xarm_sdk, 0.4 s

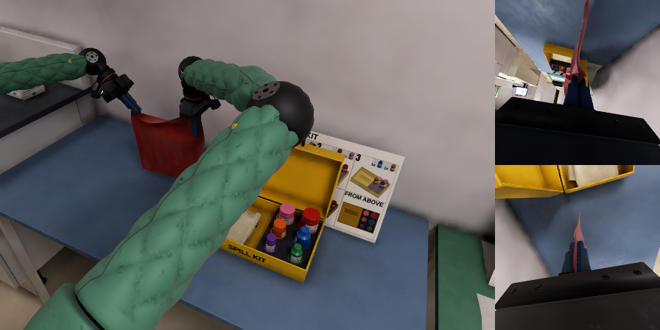R 898 -1 1028, 1 0 -100, -100 1 -1, 2. L 897 237 1046, 1 -75 -67, 100 1 0, 2. Base. Camera 84 -507 1634, 74 29 -61, 40 -91 6
right.set_servo_cartesian([898.4, -1.1, 1027.8, -179.6, -0.3, -90.4])
right.set_gripper_position(15)
left.set_servo_cartesian([896.5, 236.9, 1046.4, 179.6, 48.3, 90.2])
left.set_gripper_position(15)
base.move(0.0, 0.0, 0.0)

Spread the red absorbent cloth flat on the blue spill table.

right.set_servo_cartesian([848.9, -2.3, 988.2, -178.1, -0.3, -90.0])
right.set_gripper_position(11)
left.set_servo_cartesian([838.8, 237.8, 1008.6, 177.0, 48.0, 87.8])
left.set_gripper_position(0)
